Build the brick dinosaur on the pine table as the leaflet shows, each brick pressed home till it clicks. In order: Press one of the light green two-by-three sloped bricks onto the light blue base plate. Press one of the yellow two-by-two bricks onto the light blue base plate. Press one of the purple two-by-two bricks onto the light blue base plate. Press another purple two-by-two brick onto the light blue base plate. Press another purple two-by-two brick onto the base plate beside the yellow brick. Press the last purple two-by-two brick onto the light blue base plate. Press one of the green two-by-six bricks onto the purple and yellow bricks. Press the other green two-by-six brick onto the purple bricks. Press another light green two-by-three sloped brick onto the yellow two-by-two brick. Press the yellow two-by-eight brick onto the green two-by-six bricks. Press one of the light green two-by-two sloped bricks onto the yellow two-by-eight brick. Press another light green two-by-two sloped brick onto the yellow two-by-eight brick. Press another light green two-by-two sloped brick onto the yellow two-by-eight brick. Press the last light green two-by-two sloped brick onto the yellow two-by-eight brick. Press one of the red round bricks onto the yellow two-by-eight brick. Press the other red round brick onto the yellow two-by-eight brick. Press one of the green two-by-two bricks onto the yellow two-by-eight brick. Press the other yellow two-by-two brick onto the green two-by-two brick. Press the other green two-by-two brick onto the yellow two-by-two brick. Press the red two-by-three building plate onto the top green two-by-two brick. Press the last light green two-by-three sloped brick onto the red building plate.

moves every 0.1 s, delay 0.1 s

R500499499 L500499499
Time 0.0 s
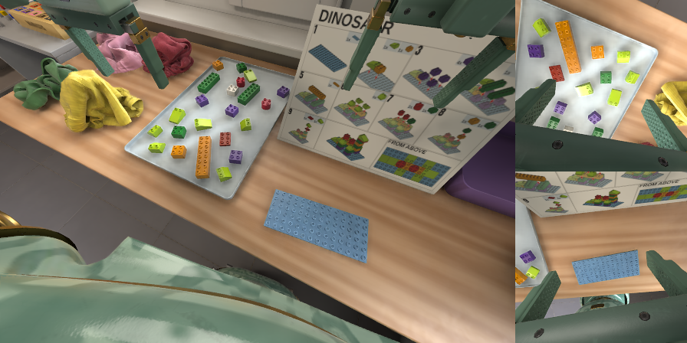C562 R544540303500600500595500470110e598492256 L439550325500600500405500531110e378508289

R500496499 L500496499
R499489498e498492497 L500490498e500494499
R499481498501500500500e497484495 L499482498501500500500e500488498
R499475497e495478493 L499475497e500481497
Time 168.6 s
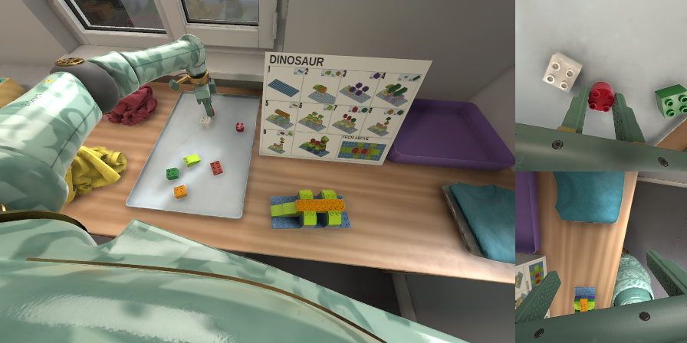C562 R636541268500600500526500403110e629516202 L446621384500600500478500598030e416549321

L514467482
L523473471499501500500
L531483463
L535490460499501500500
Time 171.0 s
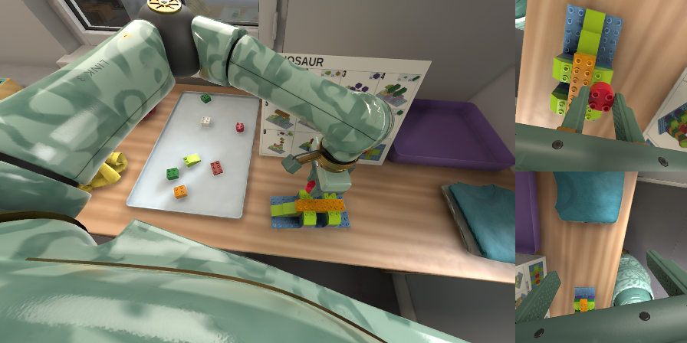C562 R636541268500600500526500403110e629516203 L535601289500600500499500600030e471532318

L510507489
L504505495
hold
L499500500500501500500
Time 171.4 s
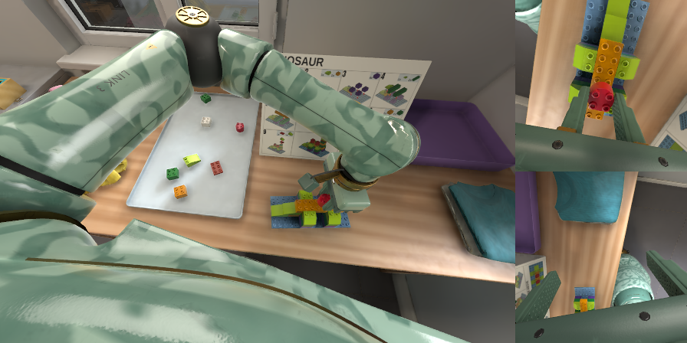C562 R636541268500600500526500403110e629516202 L538603285500600499499501600030e474534317

hold
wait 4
L499499500
hold
hold
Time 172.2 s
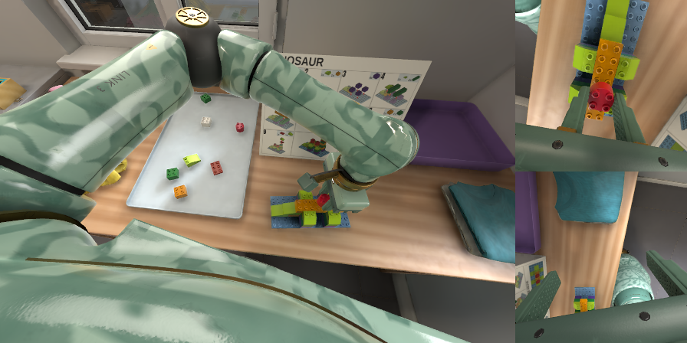C562 R636541268500600500526500403110e629516202 L538603286500600499500501600030e474534317

hold
L500503500500499500500
L500506500
L500508500e501509500
L499508499e501509500
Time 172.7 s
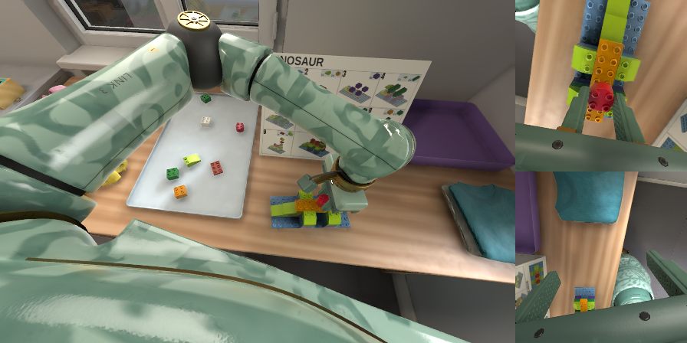C562 R636541268500600500526500403110e629516202 L538605286500600499499501600030e474535317

L499507499e501507499
L500505500
L500504500
L499504500
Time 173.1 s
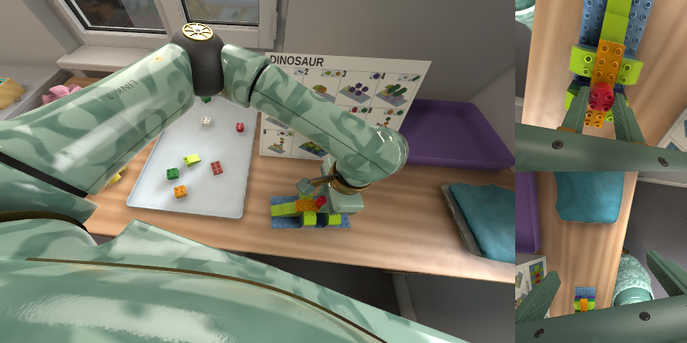C562 R636541268500600500526500403110e629516202 L538608286500600499499501600030e474538317

L499506500
L500509500
L500511500
L500513500
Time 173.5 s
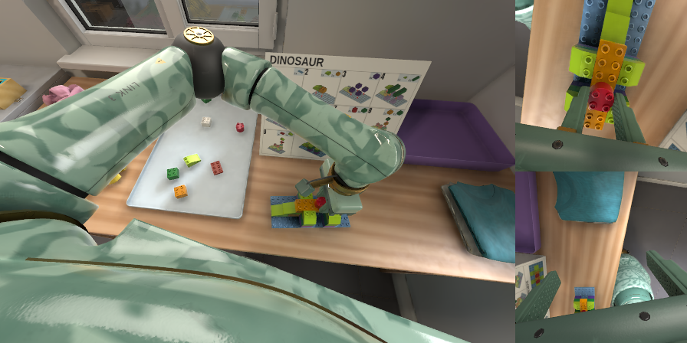C561 R636541268500600500526500403110e629516203 L538609286500600500499500600031e475539317

L499513500500500501500
hold
hold
L499505500
L499502500500500500510
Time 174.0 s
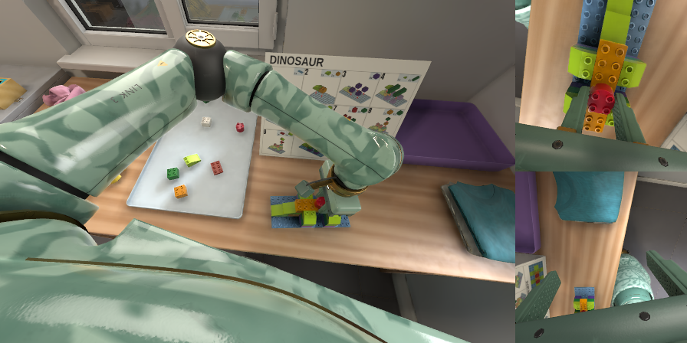C561 R636541268500600500526500403110e629516203 L538610286500600500499500600030e475539317

L499501500500500500505
hold
hold
hold
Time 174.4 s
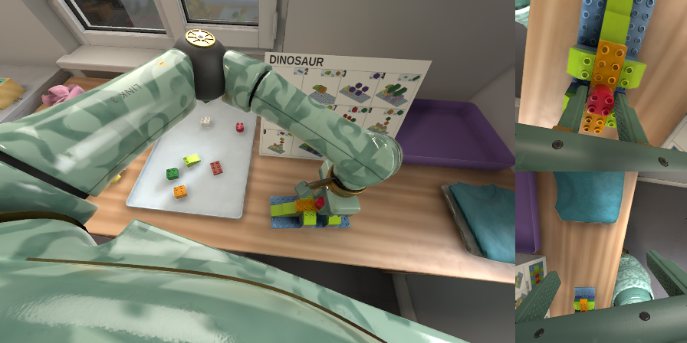C562 R636541268500600500526500403110e629516202 L538610286500600500499500600035e474539317

hold
L500492500
L498484500
L489476503
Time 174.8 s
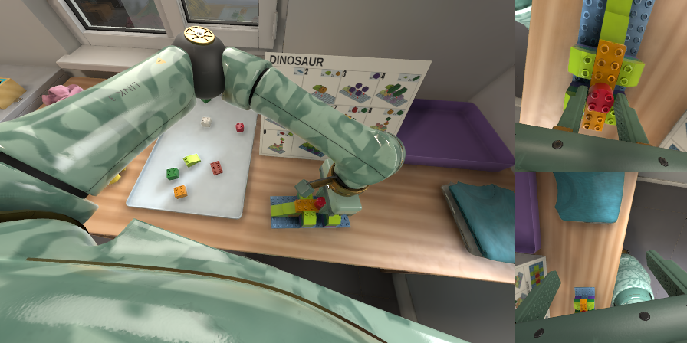C562 R636541268500600500526500403110e629516202 L537607286500600500499500600035e474537317

L477474508500500501508
L465482516
L457494521
L454503525499501500500e449506515
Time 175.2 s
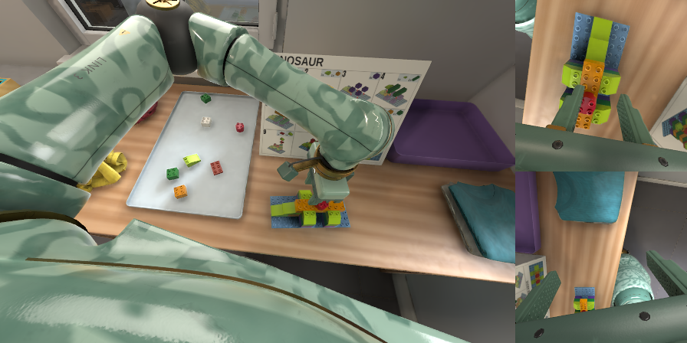C562 R636541268500600500526500403110e629516202 L524599292500600500499500600043e460530322

L455507527e447511512
L457508530500501500500
L460508532500502501500
L462509535500502501500
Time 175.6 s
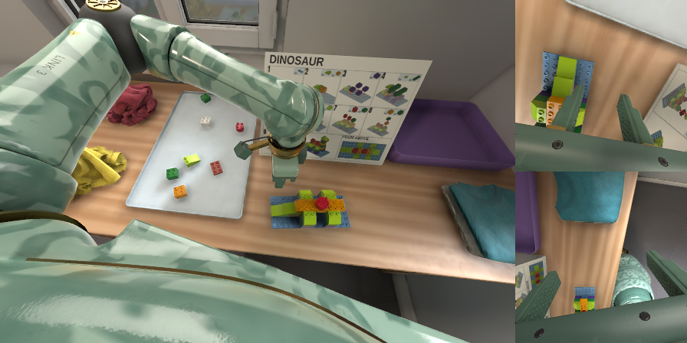C562 R636541268500600500526500403110e629516202 L505602305500600499501501600043e437534326

L465509538
L468509540501502500500
L471508542
L475508544500502500500
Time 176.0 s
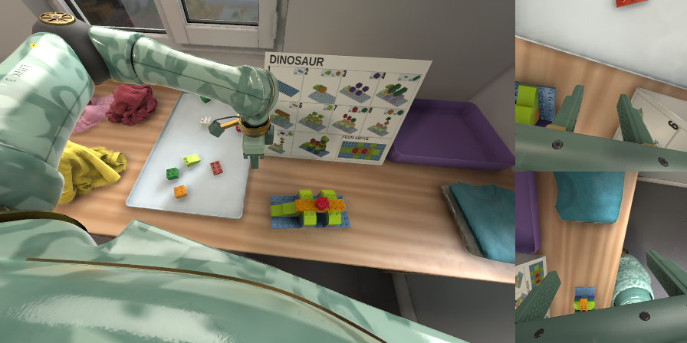C562 R636541268500600500526500403110e629516202 L491606322500600500504500600043e420538323

L478508546500502500500
L481508548501502500500
L484508549
L488508549501501500500
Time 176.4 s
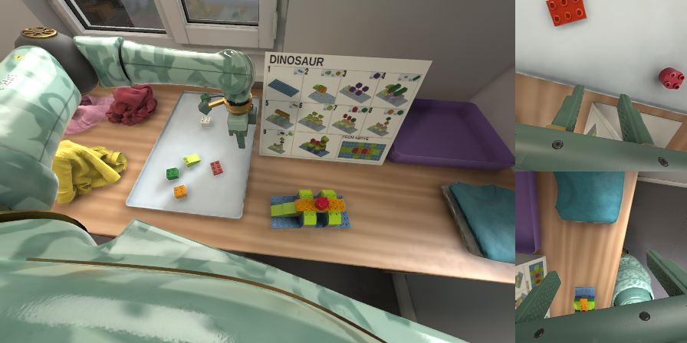C562 R636541268500600500526500403110e629516202 L481610343500600499507501600043e414542321

L491509549
L494510544501501500500
L496511536
L499511524
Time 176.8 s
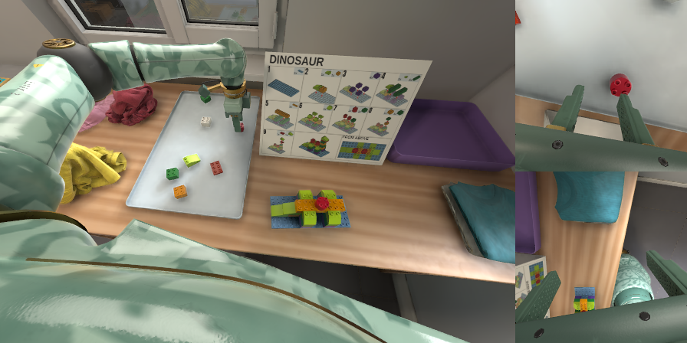C562 R636541268500600500526500403110e629516202 L477615362500600499508501600043e419546322

L501510513
L502505506
hold
hold
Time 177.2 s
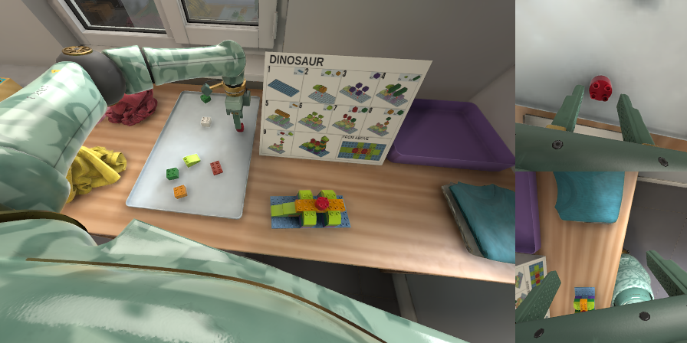C562 R636541268500600500526500403110e629516202 L477618365500600499508501600043e422547323

hold
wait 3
L501499499
hold
hold
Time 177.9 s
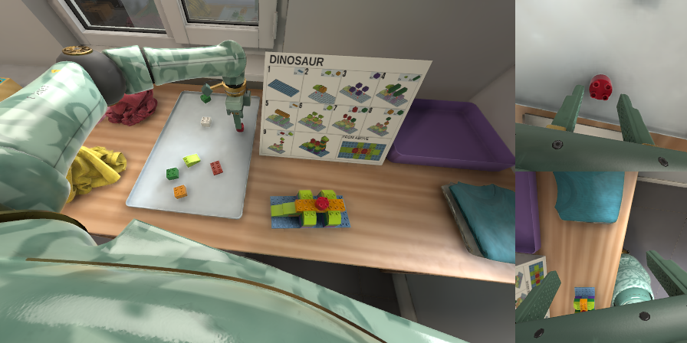C562 R636541268500600500526500403110e629516202 L478618365500600500508500600043e422547323

hold
L499503499
L498507499
L498510499500501499500
L499511500
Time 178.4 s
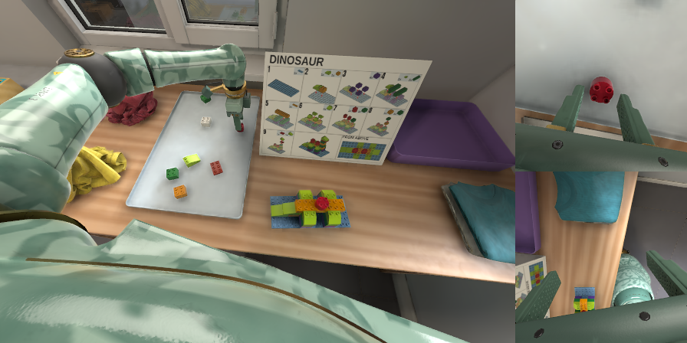C562 R636541268500600500526500403110e629516202 L477621365500600500509500600043e422549322

L499510500501500500500
L500506499
L500502499
hold
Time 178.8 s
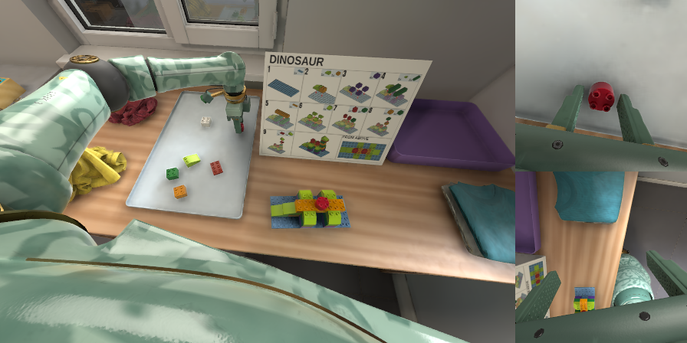C562 R636541268500600500526500403110e629516202 L477624365500600500509500600043e422551322

hold
L500500500500500500460
L500499500500500500460
L500499499500500500464
hold
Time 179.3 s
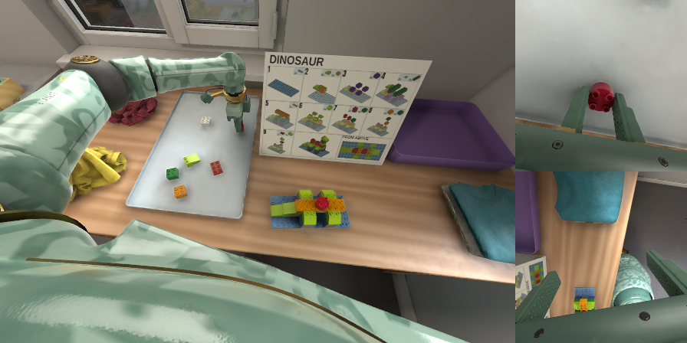C562 R636541268500600500526500403110e629516202 L477624365500600500509500600030e422551322

hold
hold
L500492500
L500483498
L501473490
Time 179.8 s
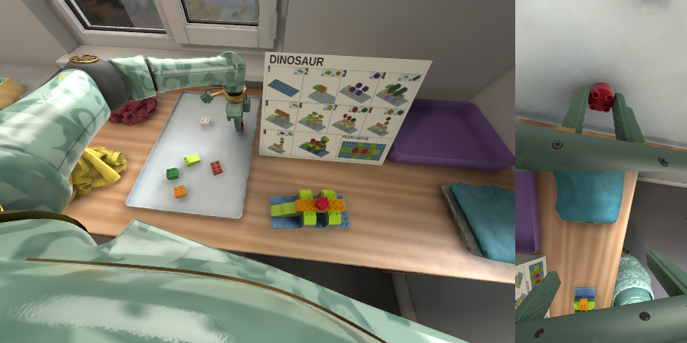C562 R636541268500600500526500403110e629516202 L477620365500600501509499600030e421549322

L502468479
L505471466
L508480455499499500500
L512487450
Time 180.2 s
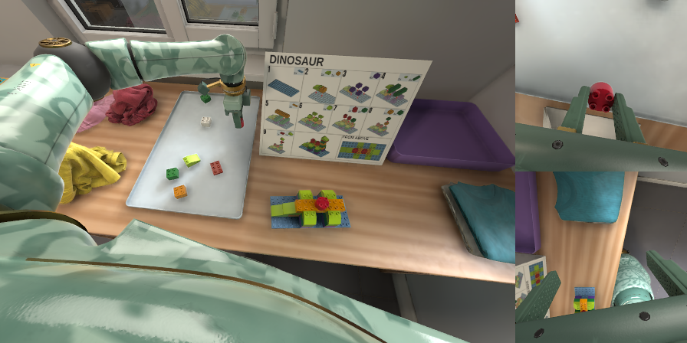C562 R636541268500600500526500403110e629516202 L479609354500600501508499600030e415542322

L515491448498499501500
L517493449498498501500
L519494449
L522493451499498500500
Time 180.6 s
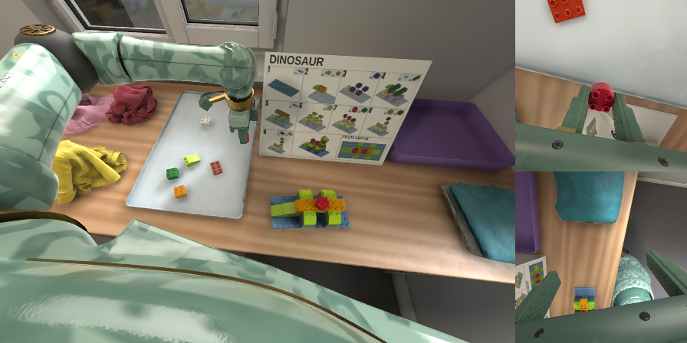C562 R636541268500600500526500403110e629516202 L486605333500600501506499600030e417539323

L524493452499497500500
L527492454
L529492456500498500500
L531493457500498500500
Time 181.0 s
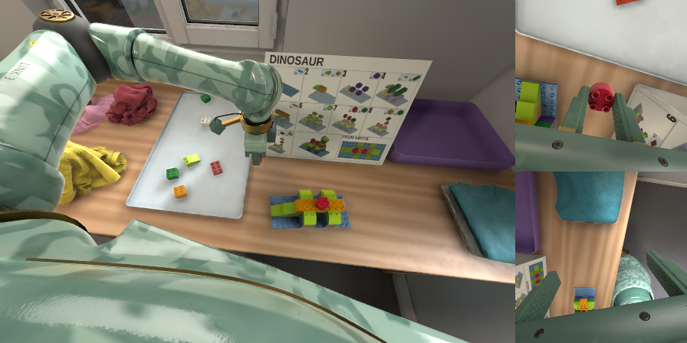C562 R636541268500600500526500403110e629516202 L500602310500600501502499600030e430535325

L533493459499498500500
L535493461499498500500
L536494464
L534497469500499500500
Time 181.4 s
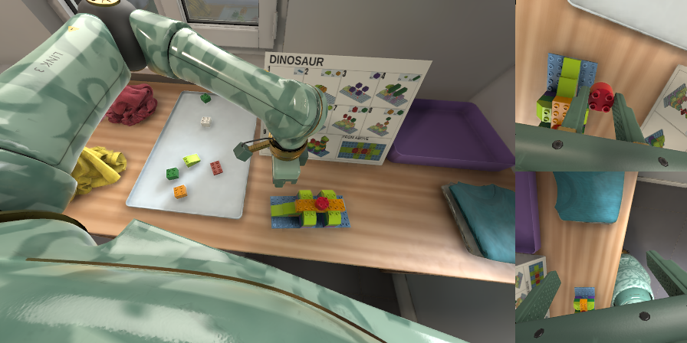C562 R636541268500600500526500403110e629516202 L513599295500600500500500600030e452530324

L530501474
L521504483
L512506491
L505504496
